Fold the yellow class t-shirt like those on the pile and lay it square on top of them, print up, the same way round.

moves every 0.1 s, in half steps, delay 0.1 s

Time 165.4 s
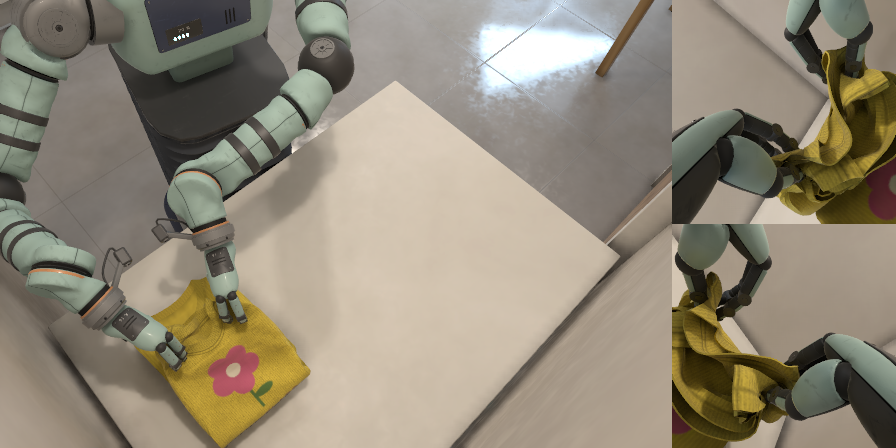C560 R451701308527593477579464450000t514535603i520548606m504544604e369693375 L472702326518593468467536587002t514467604i525454604m504451605e508656415

R481528526504500504500 L480526525506500503500
R481530523504500504500 L481528523504500504500
R482530522504500504500 L484530523504500504500
R484532520504500504500t502526486 L487532520504500504500
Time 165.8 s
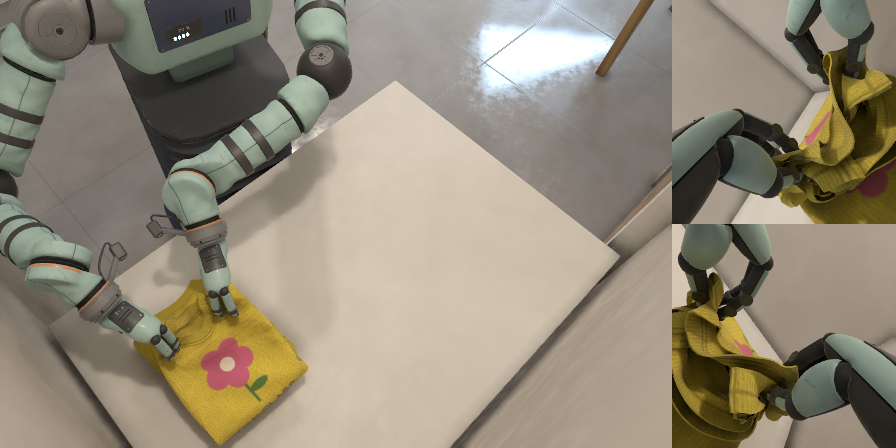C560 R446708313525595480580468449000t514535603i520548606m504544604e364695379 L468709331515595472466532589002t514467604i525454604m504451605e508660415

R485532519504500504500 L486530517504500504500
R492518512 L492516512
Rm500492496
hold
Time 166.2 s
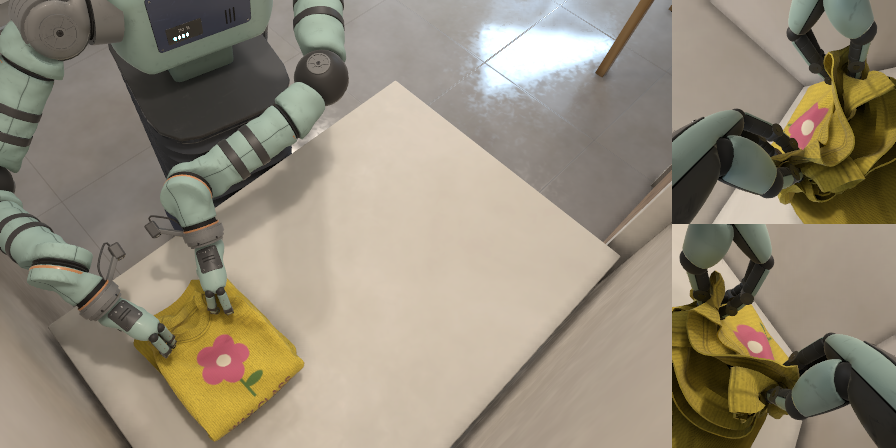C560 R443715316522596482580471448000t514536603i520548606m504544604e361697382 L465715334513596474466529589002t514467604i524454604m504451605e506663416

R502496504i496478489
hold
hold
hold
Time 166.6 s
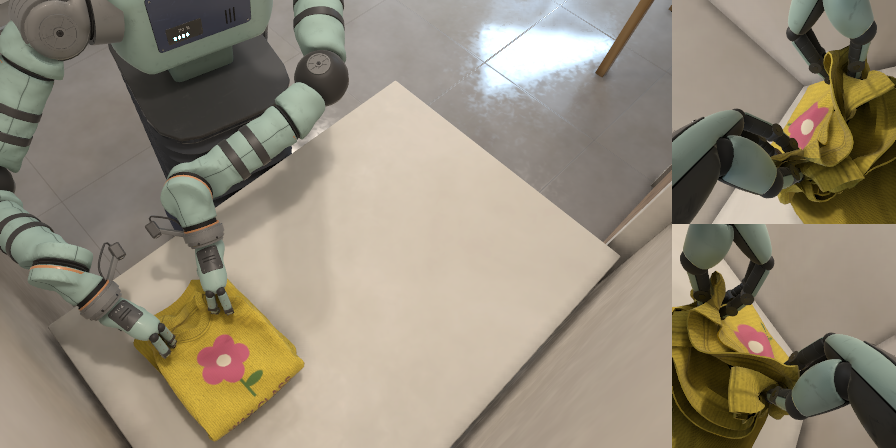C560 R443715317522596482580472448000t514536603i520548606m503543604e361697382 L465715335513596474466529589002t514467604i524454604m504451605e506663416

L502496504
R502496504
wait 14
R497506509 L497506509e494498500
R495516512501498501500 L492516514501500501500
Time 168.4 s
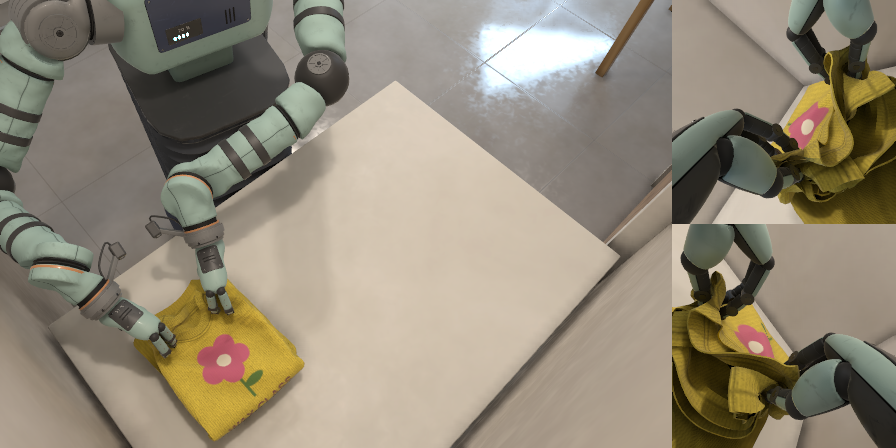C560 R443715317522596482580472448000t514536603i520548606m503543604e361697382 L465715335513596474466529589002t514467604i524454604m504451605e507663416

R493518513 L491518516
R493518513501500501500 L493516516501500501500
R493518513503500503500e502512510 L493514516502500504500
R495514512503500503500 L492514514
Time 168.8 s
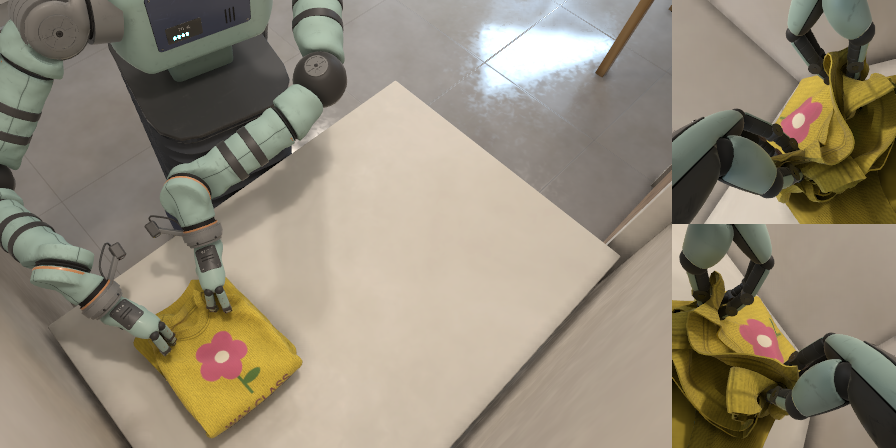C560 R442719319522596484581473448000t514536603i520548606m503543604e360698385 L463720337512596475465528590002t514467604i524454604m504451605e506665416

R495512512 L493512513501500501500
R495512512501500501500 L493510513
R496510510 L493508513501502501500
R495508509503500503500 L493508510503502503500
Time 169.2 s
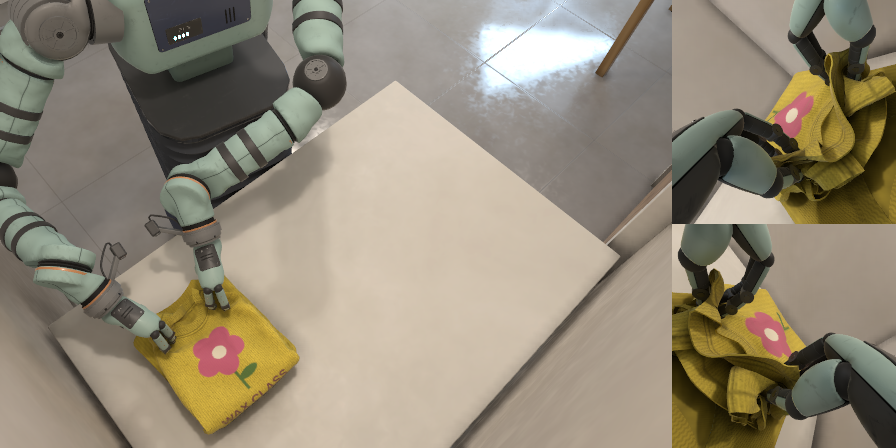C560 R441723321520597485581475448000t514535603i520548606m503543604e359700387 L462723339511597476465526590002t514467604i524454604m504451605e506667417

R495508509 L495508509503500503500
R497508509 L496506510t503471485
R497506509501500501500 L496506510501500501500
R496506507 L496504507
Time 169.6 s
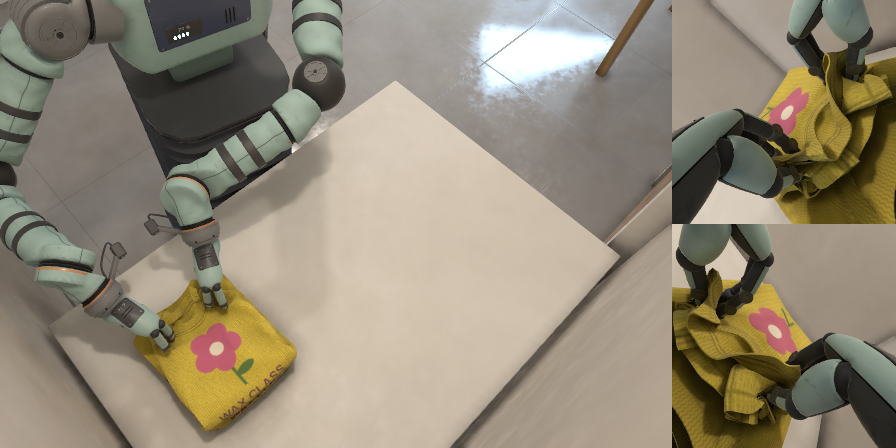C560 R440725322519597486582476447000t514536603i520548606m503543604e358700388 L460725341509597478465524590002t514467604i524455604m504451605e505668417

R497504506501500501500 L497502506501500501500i492515493
L499502504
hold
Li496518491
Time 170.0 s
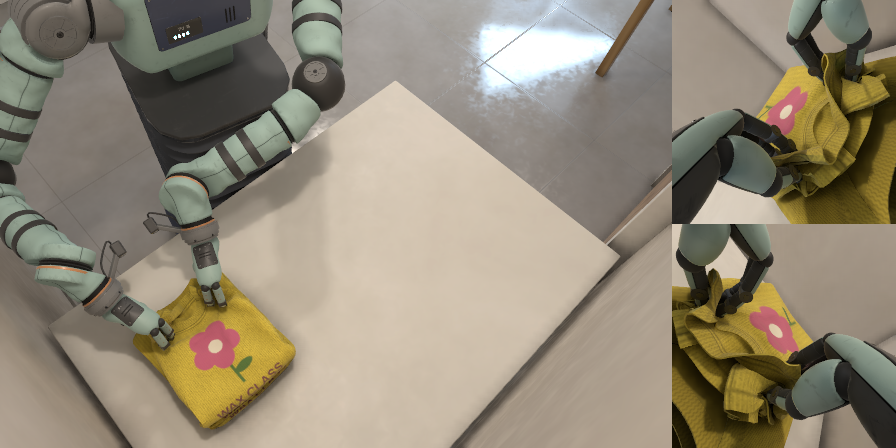C560 R439726323519597487582477447000t514536603i520548606m503543604e358700388 L459726342509597478465524591002t512467604i521453605m504451605e505669417

hold
Lt505472485
hold
hold
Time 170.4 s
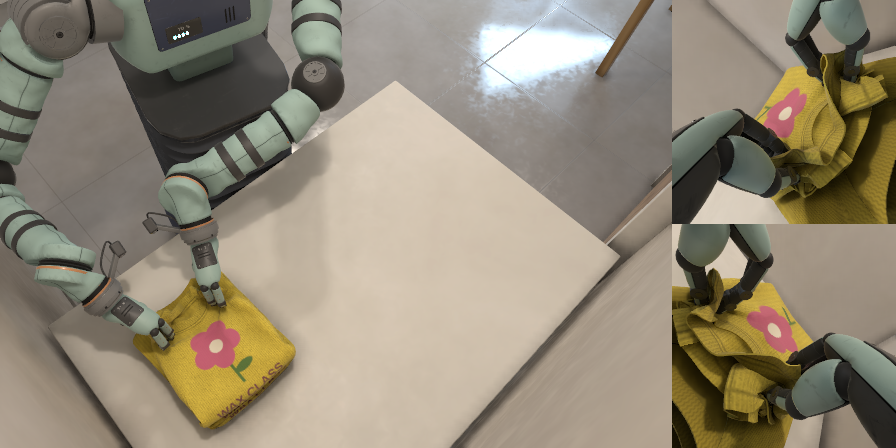C560 R439726323519597487582477447000t514536603i520548606m503543604e358700388 L459726342509597478465524591002t510467604i516453605m504451605e505669417

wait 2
R499500501 L503496503
R499498501 L503490503
R500496503 L503488503m500511495
R500496503 L503490503
R500496503499498501500 L500492503500498500500
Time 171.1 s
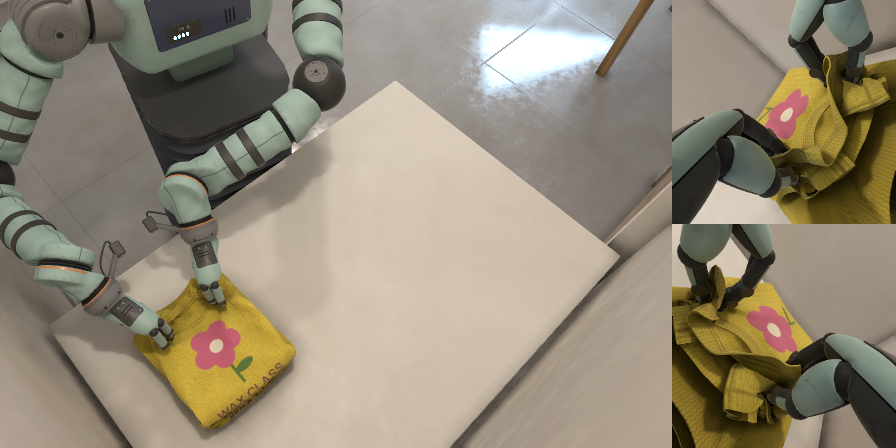C560 R439725323519597487582477447000t514536603i520548606m503543604e358700388 L459725342509597478465523591002t510467604i516453605m504451605e506668417

R500498503499496501500 L499494504500496500500
R500498503500496500500 L497496506500496500500
R499498501501496501500 L496498507500496500500
R500498500501494501500 L497498509500494500500
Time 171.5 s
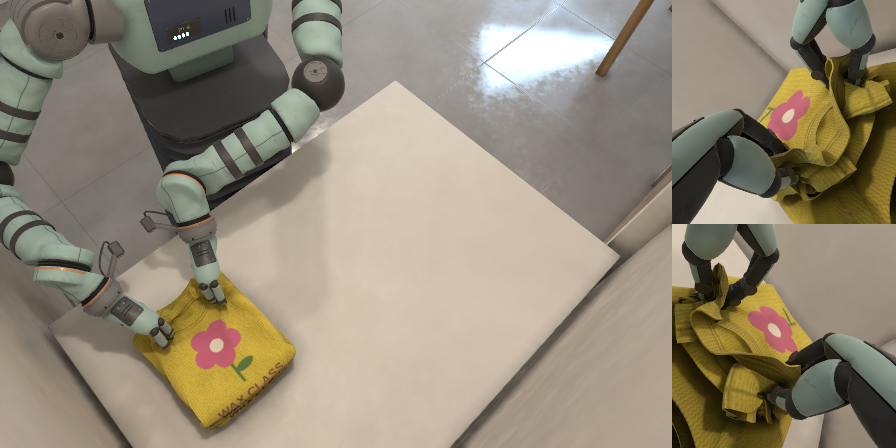C560 R439725323519597487583477449000t514536603i520548606m503543604e358700388 L459724342509597479463523590002t510467604i516453605m503451605e505668417

R501498501 L497498509
R500498503500498500500 L496498507500498500500
hold
hold
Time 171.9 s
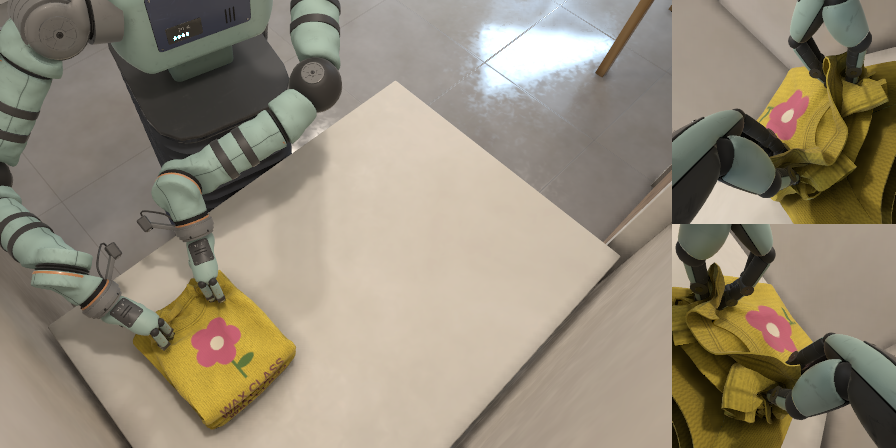C560 R439725323519598489584478451000t514536603i520548606m503543604e358699387 L458725343510597479460523589002t510467604i516453605m503451605e504669417

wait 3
R500500503 L501502501
L501506501
L502504504
R500500503 Lt507472486m501510496
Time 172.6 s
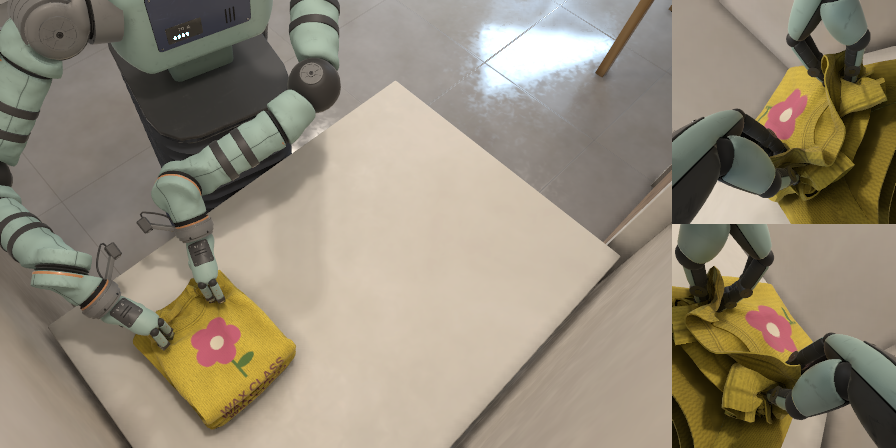C560 R439725323519598489584478451000t514536603i520548606m503543604e358699387 L458725343510597479460523589002t510467604i516453605m503451605e503670417

R497502503t501517492i497485493m501497498 L500498506501498501500t505481491i501513494m501507497
R495500506503500503500t499504498i498494497m501502500 L497498509503498503500t504495498i501503499m501501499
R495500506503500506500t499490501i498505499m501510501 L497498509507500504500t503507500i501494500m501496500
R496500504502500507500t499493501i499501499m501505501 L499498507507500504500t502506501i500496501m501498501
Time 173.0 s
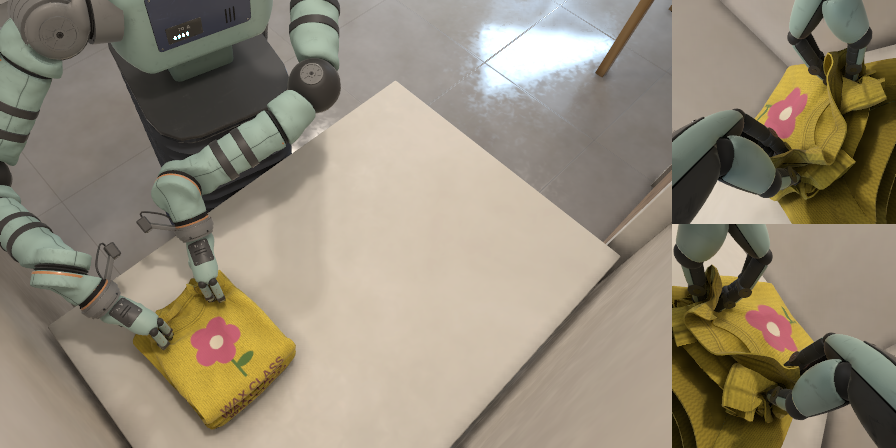C560 R438726323519598489585479451000t514536603i518549606m503545604e357698387 L458726344509598480459522589003t511467604i518453605m503451605e503670417

R496498504504500507500t499487501i499506499m501511501 L499498507506500503500t502510501i500492501m500494501
R496498504504500507500t499493501i500503500m500507501 L499498507506500503500t501507501
R497498503503500506500t500490501i500506500m500511501 L500498506506500503500t500506500i500491500m500492500
R499498504502500504500 L500498506504500501500t500502500i500495500m500496500
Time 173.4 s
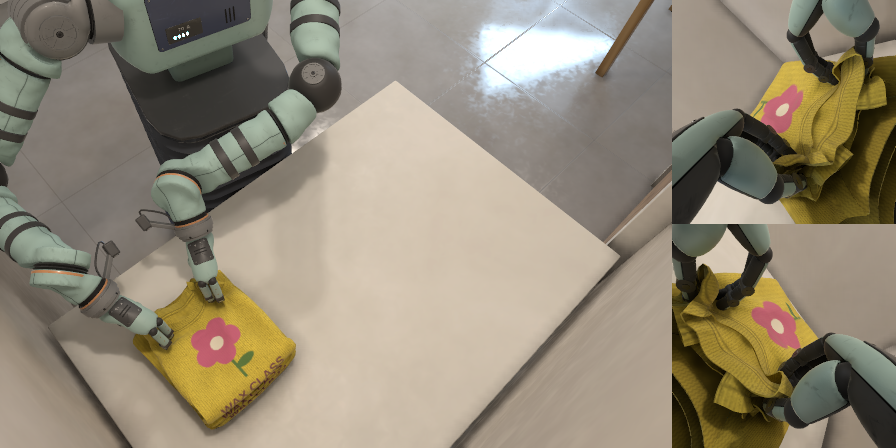C560 R437726324514599492585484451017t513525604i518555605m504554605e357697386 L457726345507599485459516590017t513476605i518445606m503445606e504670417

R499498504502500504500t500491500i499506500m500509501 L499496507504500501500t500506500i500493499m500493499
R496498504t500496500i499505500 L497496506503500503500
R496498504502500504500i499506500m500507500 L500498506503500503500t500508500i500494499m500494499
Rt500498500i500506500m500507500 L500498506t500504500i500497500m500498500
